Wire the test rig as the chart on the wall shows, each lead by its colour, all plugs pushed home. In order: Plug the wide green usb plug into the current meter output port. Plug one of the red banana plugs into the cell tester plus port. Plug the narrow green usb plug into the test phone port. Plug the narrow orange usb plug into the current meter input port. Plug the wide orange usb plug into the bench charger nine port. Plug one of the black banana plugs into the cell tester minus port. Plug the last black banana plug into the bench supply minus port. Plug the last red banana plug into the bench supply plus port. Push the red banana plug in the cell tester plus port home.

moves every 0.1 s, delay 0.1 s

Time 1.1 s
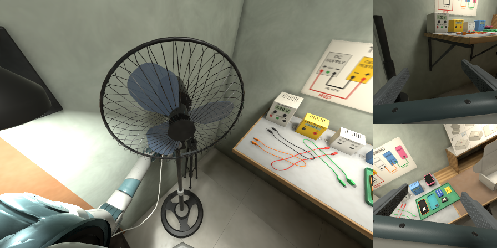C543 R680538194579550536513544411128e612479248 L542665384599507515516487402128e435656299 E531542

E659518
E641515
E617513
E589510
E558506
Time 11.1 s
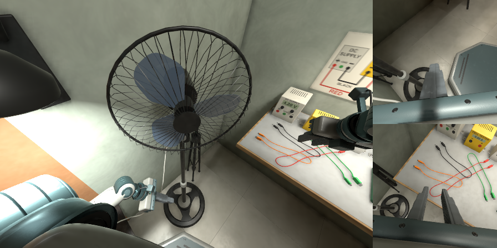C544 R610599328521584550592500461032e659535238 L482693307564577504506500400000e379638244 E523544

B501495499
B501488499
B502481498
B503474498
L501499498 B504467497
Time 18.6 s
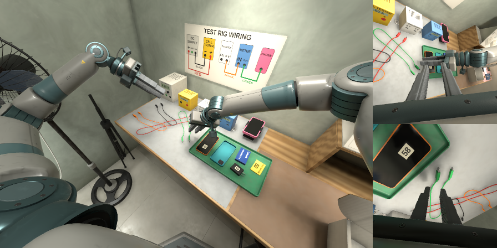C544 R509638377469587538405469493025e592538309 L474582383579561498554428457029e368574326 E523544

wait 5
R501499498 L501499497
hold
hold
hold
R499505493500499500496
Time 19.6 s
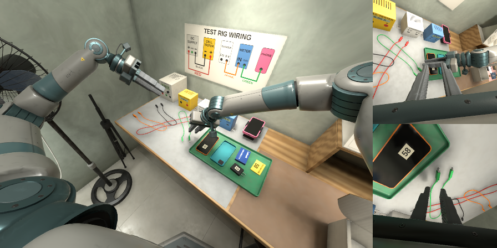C544 R509638377469587538405469493025e592538309 L474581384579562499555430455029e369573326 E523544

R496511487
R494518482
R493520481501499501500
R495519484
R496517487
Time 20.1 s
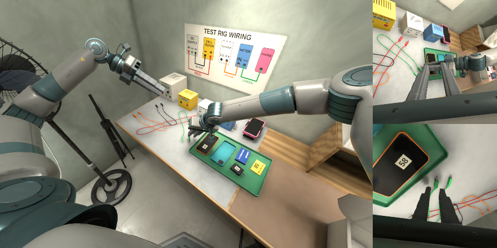C544 R508643373468587538405469492021e592540309 L474581384579562499555430455029e369573326 E523544

R498515491
R498514492
R498511494
hold
L501498498
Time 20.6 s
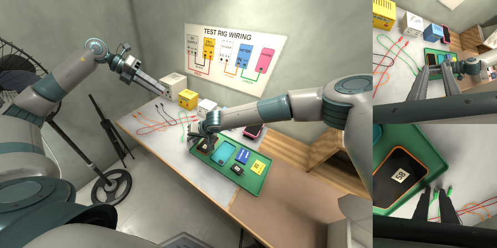C544 R507649370468587538405469491021e593545310 L474581384579562499555430455029e369573326 E523544

R501500498500500500480
hold
L501499499
hold
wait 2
R501487499
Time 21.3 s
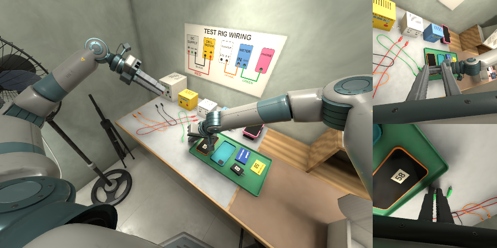C544 R507649370468586539405469491007e593545310 L475581384579562499555430455029e369574327 E523544

R500472499e497476498
R499452502499501501500
R498438505499503502500
R496429509498510507500
R495424513496516512500
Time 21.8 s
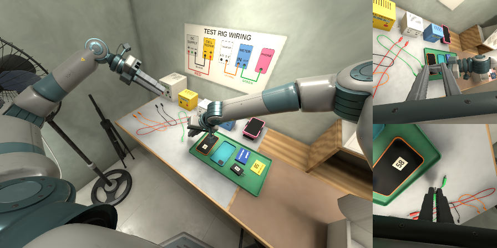C544 R506633371467586539406467495007e593534308 L474582384579562499555430455029e369573327 E523544

R494422516495521517500
R494421518494523519500e511474488
R493421519494524520500e509476489
R492420519494524521500e507476489
R492420519493523521500e506479490
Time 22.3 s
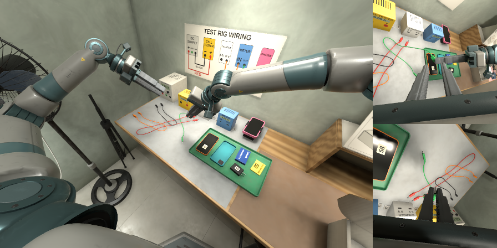C544 R504607378461582542417449521007e597525304 L474581384579562499555430455029e369574327 E523544

R492420518492523521500
R493420518492522522500
R494420517491522522500
R494420515492521522500
R495419513492520522500
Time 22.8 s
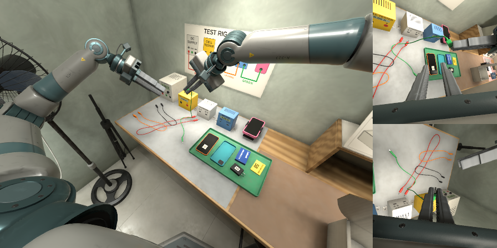C544 R501574386452574547447432551007e599515299 L474582384579562499555430455029e369574326 E523544

R495418512492519523500e499480491
R496418510492518523500
R497417509492518524500
R498417508492517524500
R498417507491516524500
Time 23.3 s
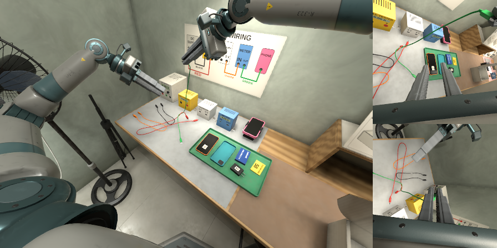C544 R499547390444565552479428567007e598508296 L474582384579562499555430455029e369574326 E523544

R499418507491516524500
R498417507490515524500
R497417506490514525500
R495420503490513524500e484482494
R492424499490512524500
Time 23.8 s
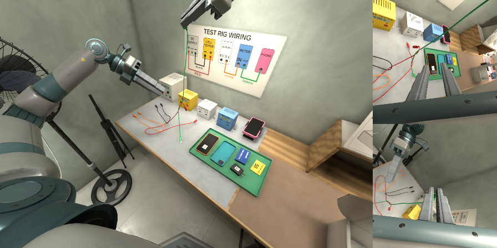C544 R498516394437553556515437576007e596502293 L474582384579562499555430455029e369574326 E523544

R485435490487511522500
R479446482484510522500
R472464472482509521500
R468481465480508521500
R471502462479507521500
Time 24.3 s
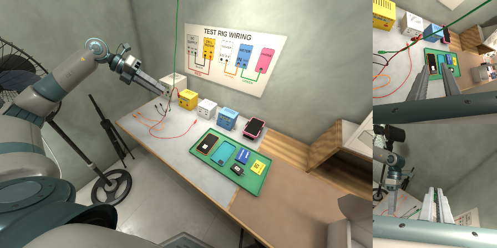C544 R491495389431545557542461582007e591493290 L474581384579562499555430455029e369573327 E523544

R478519463478507521500
R490537469477507519500
R502550475476507516500
R512562482474507514500e526517501
R519569486473507512500e527522504
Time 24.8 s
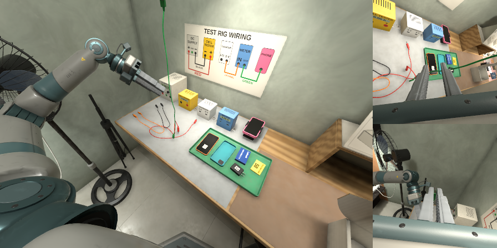C544 R486507377425543550556501583007e598492286 L475581384579562499555430455029e369574327 E523544

R523573488471507511500e527527506
R525575489471508511500e526530508
R526575490470508510500e525532508
R526575490470509510500e524534508
R527575491470509509500
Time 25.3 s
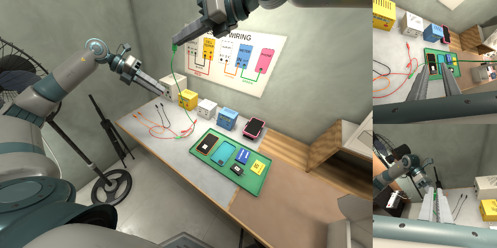C544 R493533374423548542561536571007e606500287 L474582384579562499555430455029e369574327 E523544

R526575490470510508500 L502500497
R526575491470510507500 L507505494
R526575490470511507500 L514512490
R527575490470511506500 L524522485
R527575490470511506500 L532530480
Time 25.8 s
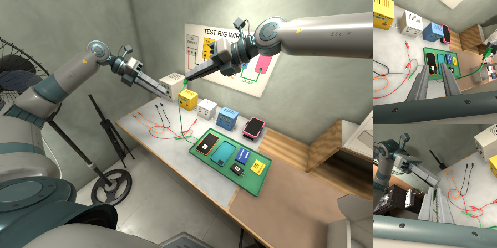C544 R504564371422555531563568538007e616515289 L477585382579562499555430455029e369575326 E523544

R527575491471512505500 L539537476
R527575491471512505500 L543541473
R526574491471513504500 L546544471
R526574491470513503500 L546544471
R526575490470513502500 L547545470
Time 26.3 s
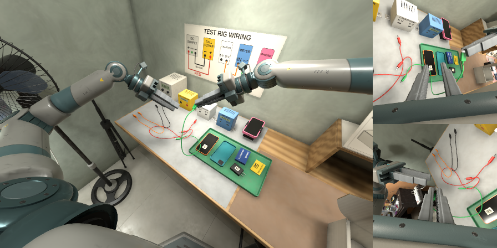C544 R514593368422559521561579499007e620530292 L493600373578562499555430455029e372582328 E523544

R526574491471513502500e500535509 L546544471
R525569491473512501500 L544542472
R522562492476511501500 L541538474
R518549493480509500500 L534532478
R514537494485507500500 L527525482
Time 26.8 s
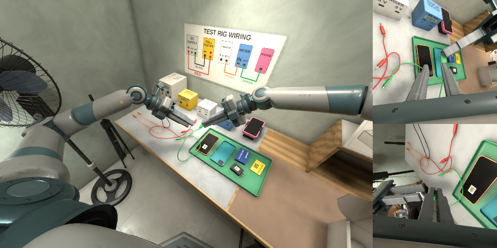C544 R522619366423563511556574463007e620542294 L509616363579562499555430455029e380593331 E523544

R509522496491505499500 L517515488
R505512497
L504502496
hold
hold
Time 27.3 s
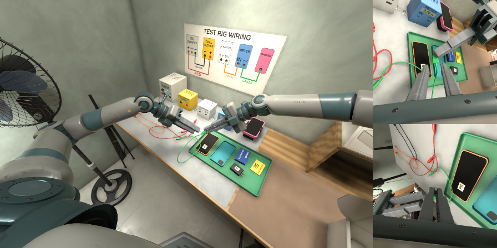C544 R525625365424565510555570455007e620544295 L513620360579562499555430455029e382597331 E523544

hold
L508504498
L515508498499500499500
R500499498500500501500 L520511498
L520512498
L519511498e516510507
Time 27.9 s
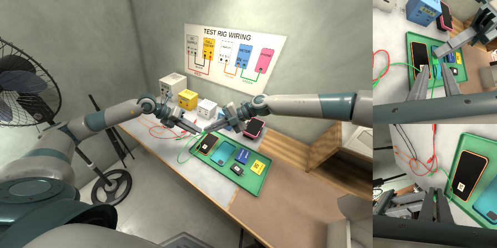C544 R524625365424565510555571455007e620544295 L517623360579561499554429455029e386600332 E523544

R501498499 L516510498
L511507498
hold
hold
L502500499501500500471
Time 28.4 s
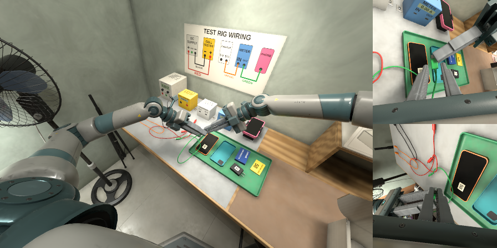C544 R524624365424564510554571455007e620544295 L522626360579561499554429456029e389602334 E523544

hold
L501499499
hold
hold
hold
R500499498500500500518
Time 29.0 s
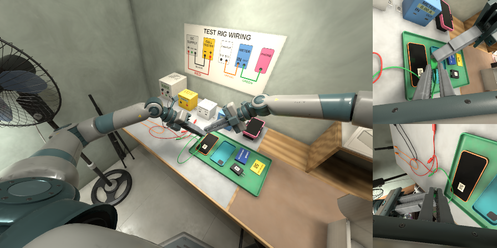C544 R524624365424564510554571455007e620544295 L522626360579561499554429455015e390602334 E523544

hold
hold
hold
R505495498
R514487497
R527480493500500499500
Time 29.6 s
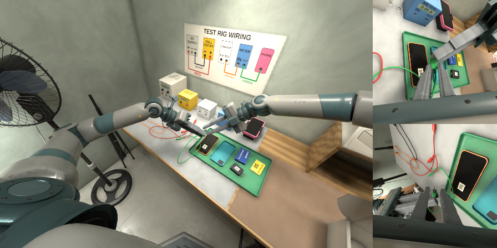C544 R525624365424564510554571455025e621544294 L522626360579561499554429455015e390602334 E523544

R541475485500499497500
R551477476499499494500 L506498500503499503500
R559481468499498489500 L514498505507499508500
R562486461499498486500 L526499512514499514500
R564490457499497483500 L536500520520498521500
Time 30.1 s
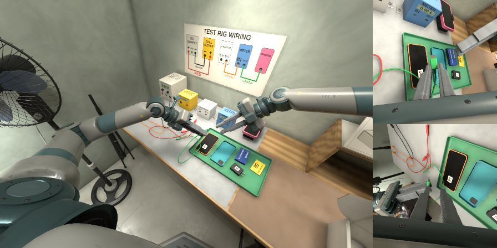C544 R543616357430571509561566455025e630532284 L525626361576565503558435452015e394602337 E523544

R563491457499497482500 L543505525524498526500
R561492458499497483500e518466464 L546512528526498530500
R554492462499497484500e519479467 L544519528526499532500
R545494468498498487500e519491471 L540526526525499532500
R532495477499498490500e514498480 L534527523521500528500
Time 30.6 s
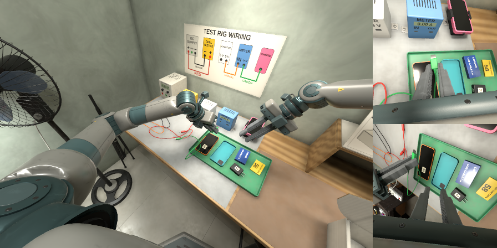C544 R565613342446584506574551457025e638520270 L541632371548584526575477438015e427600352 E523544

R519497486499499494500 L529526521515500521500
L524522521509500513500
L521520521
L517515518
hold
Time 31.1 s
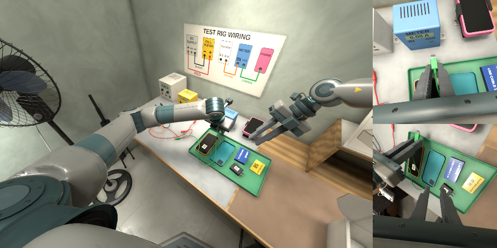C544 R570612339450586505577547457025e640519266 L551641380532587538577500436015e446598354 E523544

L505504505501500500500
hold
hold
hold
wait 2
L499499500
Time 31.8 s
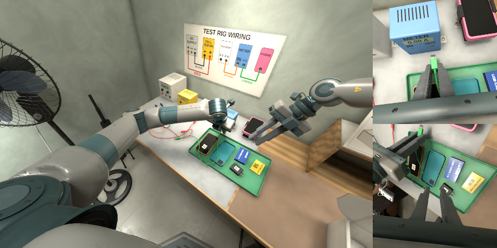C544 R570612339450587505577547457025e640519266 L552642381531587538577500436015e447599354 E523544

R498499500 L498499500
hold
hold
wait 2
L504498504
L508498509
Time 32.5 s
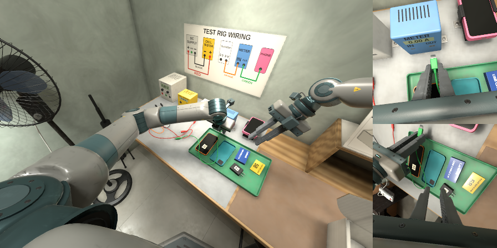C544 R569612339450587505577547457025e640519267 L552642381531587538577500436015e447599354 E523544

L511498512
L511498513
L510499512
L509498511
L508498510
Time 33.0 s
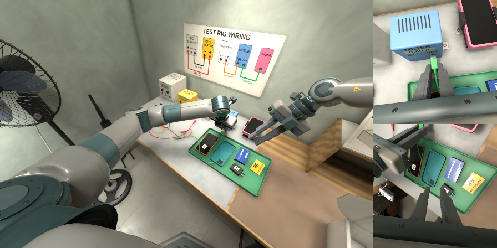C544 R569612339450587505577547457025e639519267 L556642386531587538577500436015e450598355 E523544

L507499510
L507499509501500499500
hold
hold
L503499504
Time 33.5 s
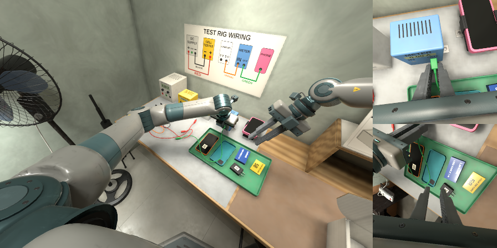C544 R570612339450587505577547457025e640519267 L558642388531587537577500436015e453597355 E523544

L502499502
L500499500
L499499499
L498499498
hold
R499499498
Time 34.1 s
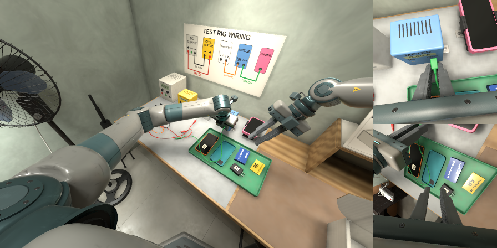C544 R569613339450587505577547457025e639519267 L557642387531587538577500437015e452597355 E523544

hold
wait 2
L499498499
L500498499500500500512
hold
hold
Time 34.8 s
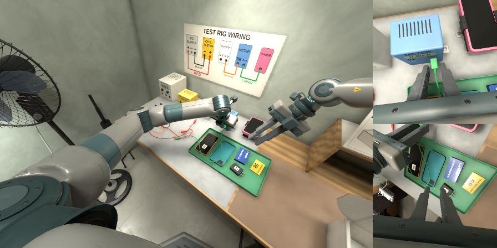C544 R569612339450587505577547457025e640519267 L557642387532587539577500436027e452598355 E523544

L500499500
L499498499
L495489494
L488479488500499500497
L478469485498495500500
L469466485494489500500
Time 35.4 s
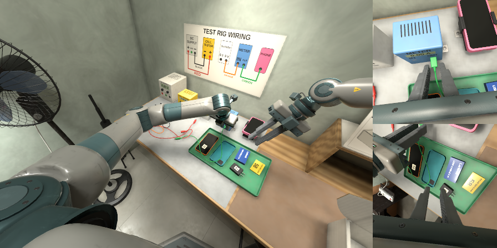C544 R569613339450587505577547457025e639519266 L556639386532587539577500437024e451597355 E523544

L464472489488477501500
L462481494483465502500
L462488500481455503500e511487504
L462493503481449504500e510473509
L462495504483447505500e507457513
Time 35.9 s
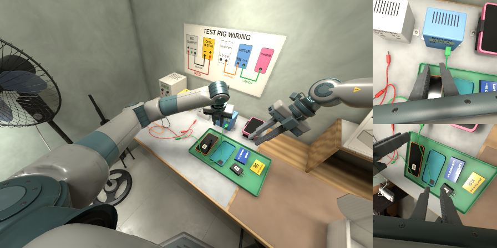C544 R569613339450587505577547457025e640519267 L541630383515594531597493476024e450591357 E523544

L461497503486446506500e504447515
L461499504489446508500e505441514
L460501504492445509500e506440512
L461503505494445511500e509444508
L461505505497445512500e513452505
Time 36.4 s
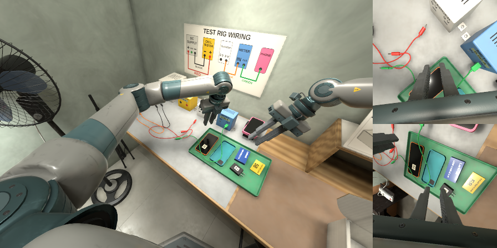C544 R569612339450587505577547457025e640519267 L529630385490598519592502539024e451575361 E523544

L462506505500445513500e520459503
L463507504502446515500e522466500
Re499503503 L463507504505446517500e526471499
Re499502503 L464507504508448518500e530474497
Re499504502 L465509504511449520500e534478496
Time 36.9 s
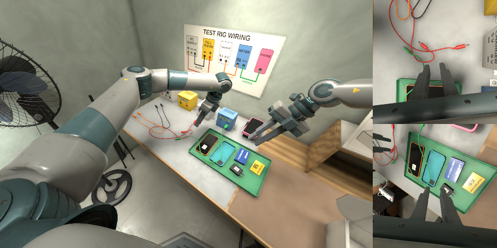C544 R569613339450587505577547457025e640520267 L515634387464593503543514589024e456559363 E523544

L467508503512452520500e537483495
L471507503512459519500e535486493
L476505502511467516500
L484502502508479511500
hold
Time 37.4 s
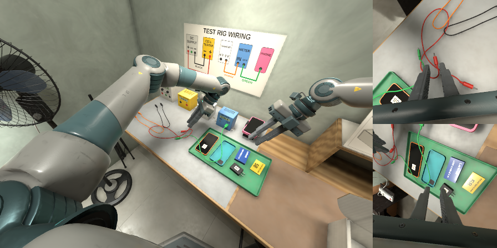C544 R569612339450587505577547457025e639519266 L503637388445583489486503599024e467551361 E523544

hold
hold
hold
hold
L491508497500501500496
L483516495
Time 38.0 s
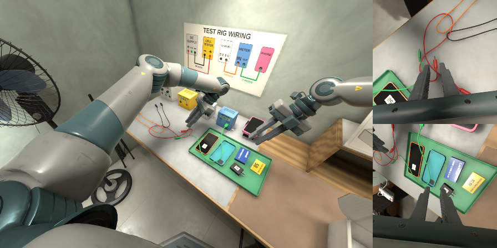C544 R569612339450587505577547457025e639519266 L502637388442581488479500598020e469551361 E523544

L477522494500501500500
L477524495500501500500
L481523496
L487521497e496509501
L495516498e505508500
